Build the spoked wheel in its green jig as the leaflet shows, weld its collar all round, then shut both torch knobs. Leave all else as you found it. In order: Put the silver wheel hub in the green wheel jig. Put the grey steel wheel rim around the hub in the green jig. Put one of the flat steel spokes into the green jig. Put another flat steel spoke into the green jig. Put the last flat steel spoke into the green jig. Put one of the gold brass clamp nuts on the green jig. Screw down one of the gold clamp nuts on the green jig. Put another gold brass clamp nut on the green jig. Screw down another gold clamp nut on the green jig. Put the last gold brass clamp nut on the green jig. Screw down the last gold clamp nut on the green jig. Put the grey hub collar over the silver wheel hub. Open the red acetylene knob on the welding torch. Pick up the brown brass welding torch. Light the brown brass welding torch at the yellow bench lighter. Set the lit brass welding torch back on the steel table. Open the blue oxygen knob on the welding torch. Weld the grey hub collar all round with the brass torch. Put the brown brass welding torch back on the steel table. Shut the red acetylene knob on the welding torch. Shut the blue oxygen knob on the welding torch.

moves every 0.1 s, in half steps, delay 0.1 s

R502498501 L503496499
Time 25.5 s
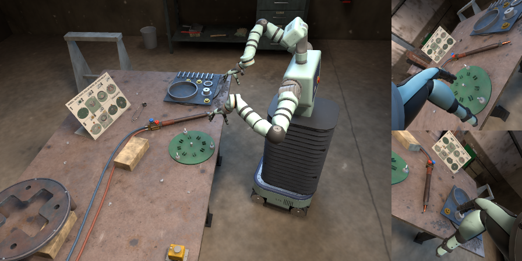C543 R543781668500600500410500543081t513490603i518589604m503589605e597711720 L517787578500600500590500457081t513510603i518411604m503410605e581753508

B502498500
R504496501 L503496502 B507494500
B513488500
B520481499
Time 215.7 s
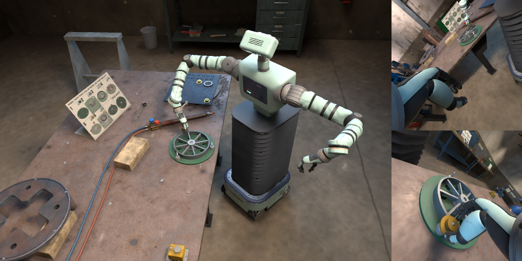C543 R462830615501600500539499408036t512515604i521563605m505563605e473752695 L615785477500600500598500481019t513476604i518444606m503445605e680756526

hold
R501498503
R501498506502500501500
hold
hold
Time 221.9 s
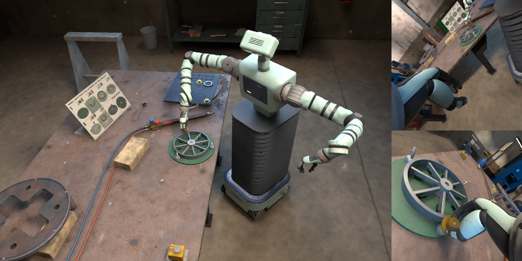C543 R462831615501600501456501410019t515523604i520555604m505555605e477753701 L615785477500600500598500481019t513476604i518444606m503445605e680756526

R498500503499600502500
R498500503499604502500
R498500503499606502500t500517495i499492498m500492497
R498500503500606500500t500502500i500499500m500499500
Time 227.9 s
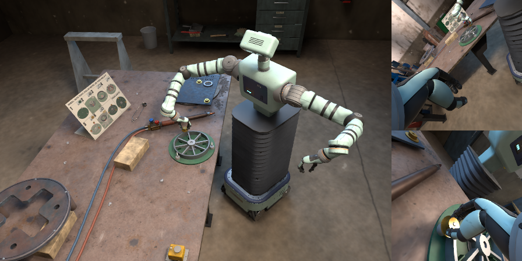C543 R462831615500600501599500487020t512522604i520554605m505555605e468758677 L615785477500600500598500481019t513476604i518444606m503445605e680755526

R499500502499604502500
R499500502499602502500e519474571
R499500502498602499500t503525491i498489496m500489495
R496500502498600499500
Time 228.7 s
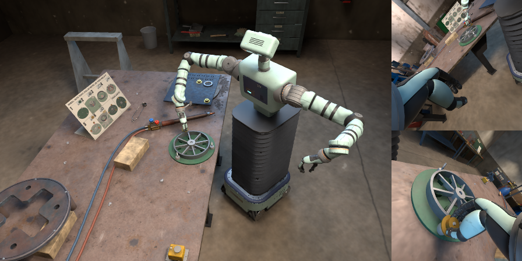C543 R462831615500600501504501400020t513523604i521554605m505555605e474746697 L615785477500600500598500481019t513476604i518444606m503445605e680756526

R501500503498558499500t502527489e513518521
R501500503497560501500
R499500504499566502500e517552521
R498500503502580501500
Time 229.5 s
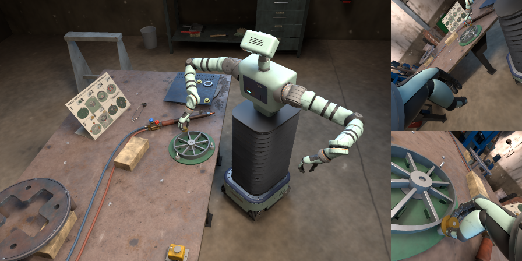C543 R462831615501600499406501467019t513523604i521554605m505556605e478768696 L615785477500600500598500481019t513476604i518444606m503445605e680755526

R498500503502594501500t500499500i500501500m500501500
R498498503501554503500m500502500
R499498504502504501500t500499500i500502500m500503500
R499500504502452501500i500503500m500503500
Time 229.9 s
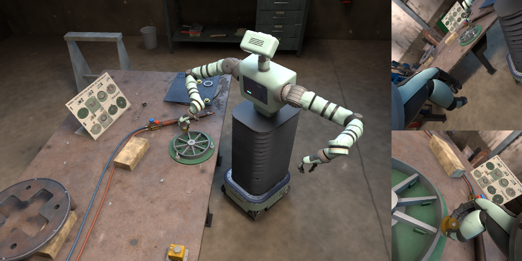C543 R461831615500600499400501509024t513519605i521555605m505557605e477775688 L615785477500600500598500481019t513476604i518444606m503445605e680756526

R501500503502414501500t500496499i500506500m500506500
R501500503500400500500t498495499i499508500e504426558
R501500503498396499500t497494499i499508500
R502498501498394499500t499498500
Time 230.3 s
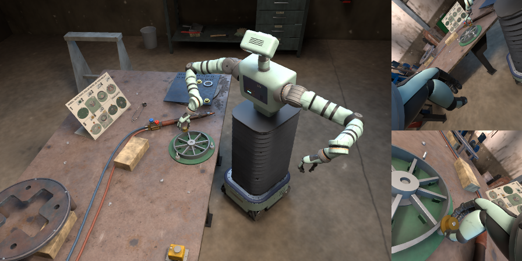C543 R462831615501600501420501440034t513515604i521563605m505561604e478761700 L615785477500600500598500481019t513476604i518444606m503445605e680756526

R502498501498398499500i499501500m501503501
R500498500497412501500t500501501m501503502e488440492
R499498502497430501500i500498500m501504502
R498498503498438499500m501504502
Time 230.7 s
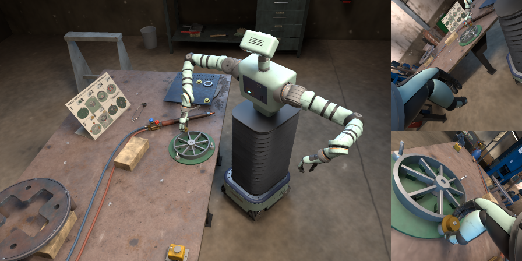C543 R462831615500600501468501405036t513515604i520564605m505561604e476749699 L615785477500600500598500481019t513476604i518444606m503445605e680755526

R499498502500440500500t500501500e487484477
R497498501500438500500m500504502e495518489
R502498501499434497500
R504500501498426499500
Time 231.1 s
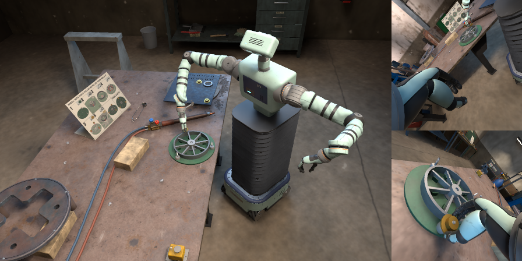C543 R461831615500600501515501401035t513515605i520563605m506563605e474750697 L615785477500600500598500481019t513476604i518444606m503445605e680755526

R503500499498412499500
R503496499498402499500m500499499
R503496499500398500500m500498499
R502496501502396501500m500498499
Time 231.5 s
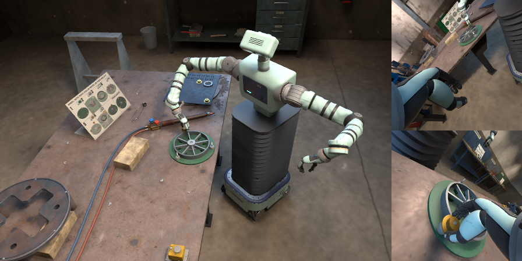C543 R462831615500600500574500433036t513516604i520563605m505565606e471758686 L615785477500600500598499481019t513476604i518444606m503445605e680755526

R502496501502396501500e479514418
R502496501502396501500m500499500
R502496501502398501500
R500498500502398501500
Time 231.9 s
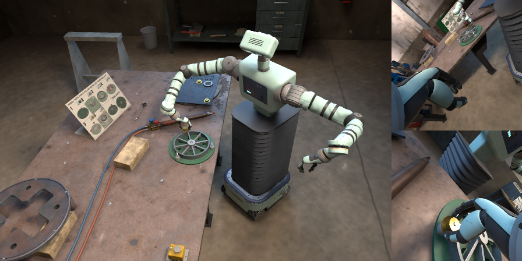C543 R462831615500600500600500506035t513516604i520563605m505564605e467761670 L615785477500600500598499481019t513476604i518444606m503445605e680756526

R499498502502396501500
R501496503502396501500e497494447
R501496503502396501500
R501498503501398503500
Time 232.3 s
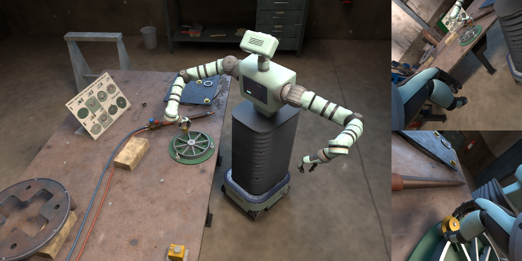C543 R462831616500600500566500575035t513516604i520563605m505563605e467761660 L615785477500600500598499481019t513476604i518444606m503445605e680755526

R499498502501398503500
R499498502502398501500
R501498503500398500500
R501498503499398502500e506522531
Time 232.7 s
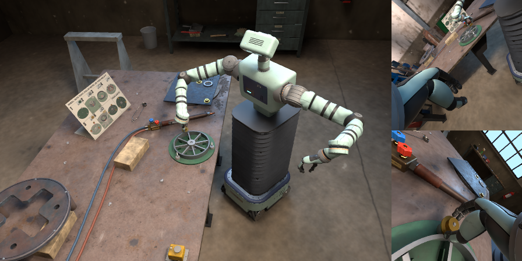C543 R462831616500600500483500599035t513516604i520563605m505563605e467764661 L615785477500600500598500481019t513476604i518444606m503445605e680755526

R499498502499398502500
R499498502500416500500t500505500i500496500m500495500
R501498503500450500500t500510500i500490500m500489500
R501498503499478502500t500504499i500499500m500498499
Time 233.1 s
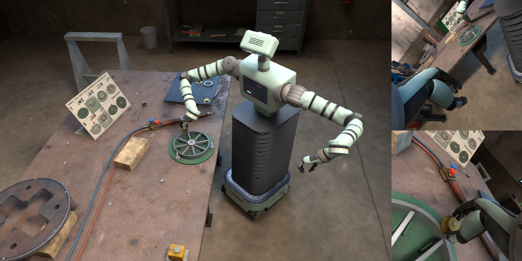C543 R462831616500600500431500573031t513517604i520561605m505561605e470770670 L615785477500600500598500481019t513476604i518444606m503445605e680756526

Rt500508498i499498499m500496498
Rt500509497i499500499
R501498503500500500500t501513497i499495499m500493498
Rt501512498i500495500m500495499
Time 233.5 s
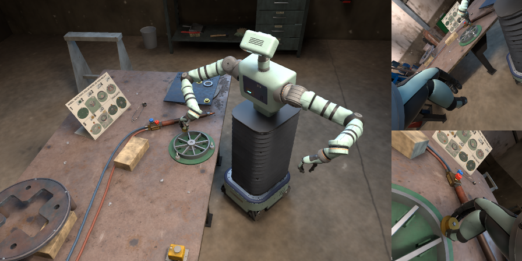C543 R462831615500600500427500569024t513521604i520558604m505557604e470771671 L615785477500600500598500481019t513476604i518444606m503445605e680755526

R499498504500508500500t501513497i500495499m500495499
R499498504500522500500t501514497i500495499m500495499
R499500504500546500500t501515496i499494499m499494499
R499500504500576500500t502516496
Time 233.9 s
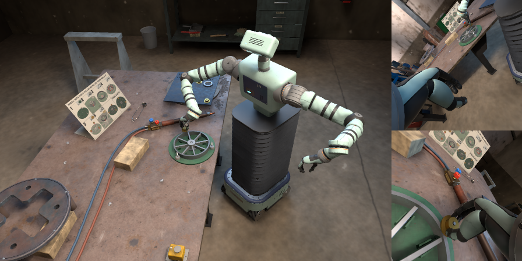C543 R462831615500600500436500577022t512522604i520556605m506555604e469768667 L615785477500600500598500481019t513476604i518444606m503445605e680755526

R498500503500596500500t503518495i499493498m500495498
R498498503500604500500t505519495i499492498m500495498
R499498504500606500500t506520494m500494498
R499498504500606500500t507521494i498492498m500493498
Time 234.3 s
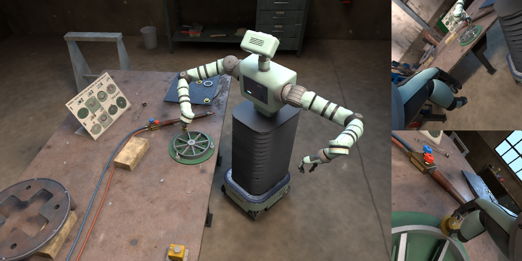C543 R462831615499600500502500600020t510522604i520555605m505554604e466760659 L615785477500600500598500481019t513476604i518444606m503445605e680755526

R499498504500604500500t507522493i498491498
R499498504500604500500t507523492i498490497m500493497
R499498504500604500500t507524492m500492497
R498498506500606500500t507525491
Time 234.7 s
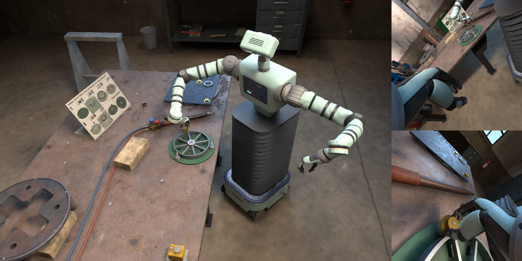C543 R462831615499600500572500569019t510523604i520555605m505554605e466759661 L615785477500600500598500481019t513476604i518444606m503445605e680756526

R498498506498606499500t507526490i499489496m499491496
R499498504498604499500t508527489
R499498504500604500500t508528489i498488496m499490496
R501498506500604500500
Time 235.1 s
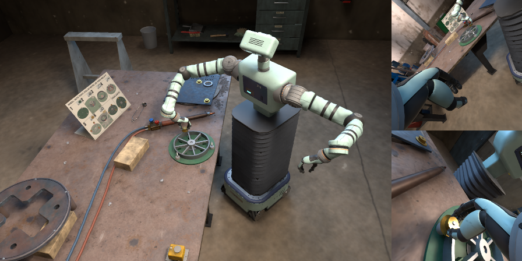C543 R462831615499600500600501497019t511523604i521555605m504554604e467758674 L615785477500600500598500481019t513476604i518444606m503445605e680756526

R501498506498604499500t508529488i497486495m500489495
R501498506498606499500
R501498503498606499500t512529488e519470564
R501498503498606499500t514528489i498487496
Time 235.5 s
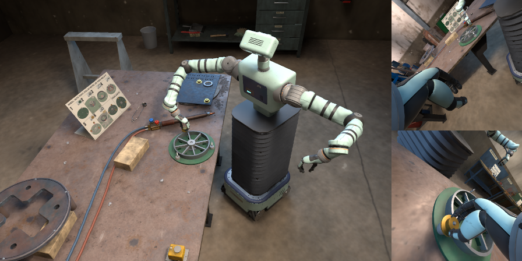C543 R462831615500600501568501427018t505524603i520555604m505555605e472754690 L615785477500600500598500481019t513476604i518444606m503445605e680756526

R499498502498586499500t517527489
R501498503497544498500
Rt518523490m500493497
Rt518520492i498488496m500495498
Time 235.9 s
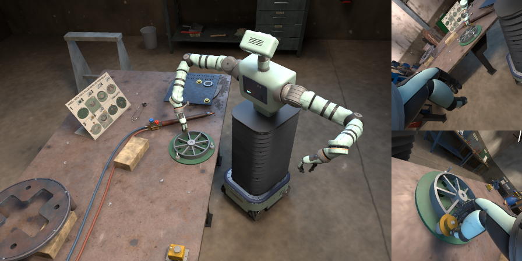C543 R461831615500600500527500404013t505527603i520555605m504551603e474749695 L614785477501600500598499481019t513476604i518444606m503445605e680756526

Rt518519493i498489497m500496499
R508498506503510499500t517517494m500497499
R508498506503524499500
R507498504500538500500t516515495i498490497
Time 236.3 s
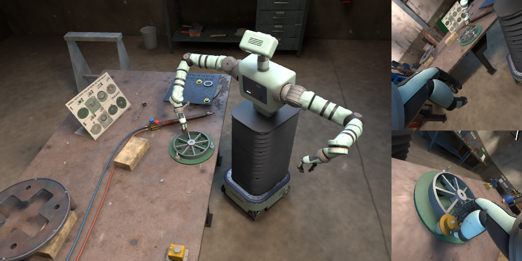C543 R461831615500600500522500402014t506527603i520556605m504551604e474748696 L614785477501600500598499481019t513476604i518444606m503445605e680756526

R508500506500550500500
R510500507501556498500t508512497i499493498m501497499
R511500505499562497500e513524521
R509500504501570498500e519550532
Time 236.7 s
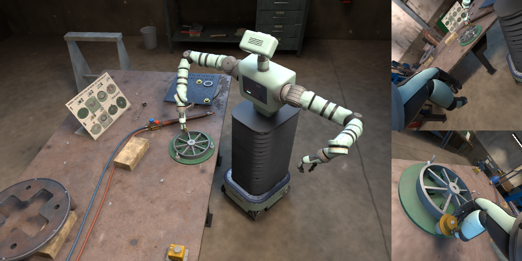C543 R461831615500600501485501401011t502530602i521555605m504551604e475747698 L614785477501600500598499481019t513476604i518444606m503445605e680756526

R507498504500564500500t512508498e516548523
R508498503497536501500t513509498i498490498m500494498
hold
R510498500500504500500t512507499i498491498
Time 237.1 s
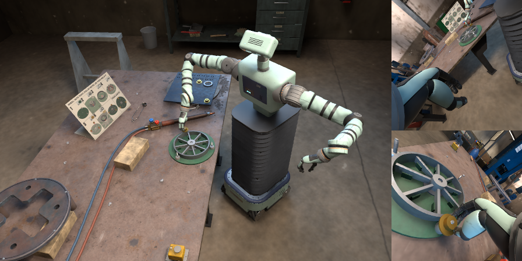C543 R460831616500600499452499412006t501534601i521555605m505550604e477753702 L614784478501600500598499481019t513476604i518444606m503445605e680756526

Rt512505500i498492498m500497499
Rt512504501i498493499m500498500
Rt510503500i499494499m500499500
R510496500t511496502i499500500m500504501
Rt510486503i500507500m500512501
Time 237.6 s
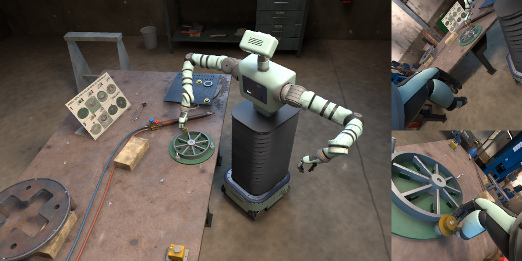C543 R460831615499600500452499413008t501532601i521555606m505551604e478753702 L614785478501600500598499481019t513476604i518444606m503445605e680756526

R510498500t509481503i500511500m500514501
R507492500t508484501i500510499m500513500
R503474499t508488500i500506500m500507500
R499454502t504496500
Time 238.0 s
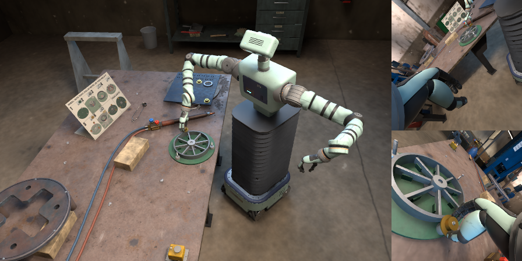C543 R462829615500600500451500413038t510514604i520565605m505564605e478751702 L615785477500600500598500481019t513476604i518444606m503445605e680755526

R499440502t501500500
R501432503
R502432501
R502446501
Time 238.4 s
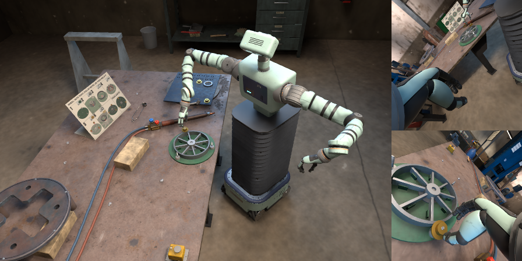C543 R461816615500600500451500413041t513513604i520566606m506566605e479742704 L615785477500600500598500481019t513476604i518444606m503445605e680755526

R501472503
hold
hold
hold
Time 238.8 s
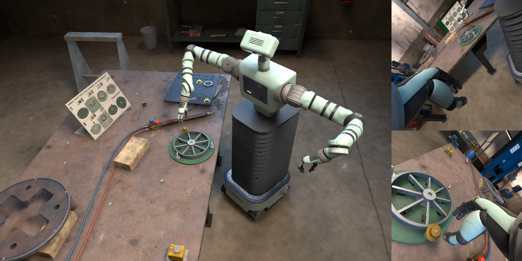C543 R461811615500600500451500413041t513513604i520566606m506566605e479739704 L615785477500600500598500481019t513476604i518444606m503445605e680755526

R500498500
R494500501502498501500
R487500501503498502500e497510498
R480502501505496503500e496524495
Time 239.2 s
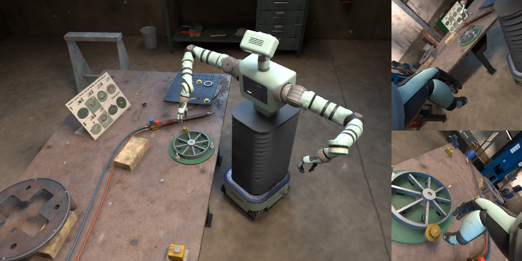C543 R460811615499600501452500412041t513513604i520566606m506566605e479740704 L615785477500600500598500481019t513476604i518444606m503445605e680756526

R472504503508494506500e496534495
R465504505508494506500e500542500
R461508515509496504500e503550502
R457510524509496501500e509556508
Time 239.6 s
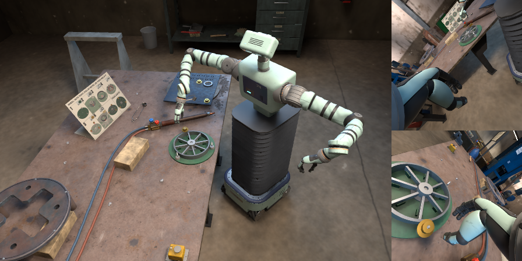C543 R452813617496600508456505411041t513513604i520566606m506566605e479749704 L615785477500600500598500481019t513476604i518444606m503445605e680755526

R454512536508494498500e515564513
R453514555508496496500e525568520
R454518578506496492500e537568528
R457520602503498488500e548568533
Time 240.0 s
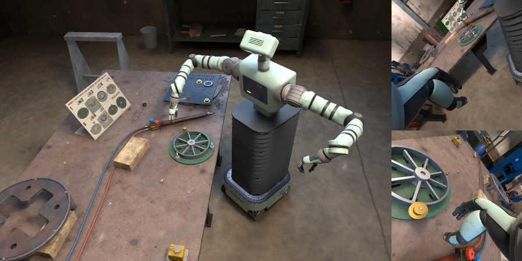C543 R443816626499599513459511410041t513513604i520566606m506566605e485763709 L615785477500600500598500481019t513476604i518444606m503445605e680755526

R464524631500498486500e560564540
R476528656496500485500e571558546
R492526679493502488500e581550548
R510522698491502492500e589536551
